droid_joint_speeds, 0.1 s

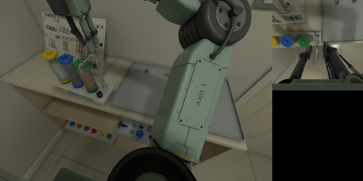R joints 14 124 -60 95 -59 112 98, 531 290 1144, 14 1 -99, -6 -100 -2, 35. Torso joints 602. Base. Head 18 49. Camera 230 24 1329, 62 20 -75, 31 -95 0

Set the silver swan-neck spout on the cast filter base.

[0.15, 0.00, 0.42, 0.44, 0.32, 0.03, 0.50, 0.42, 0.016, 0.000, 0.000, 0.00, 0.00, 0.00]
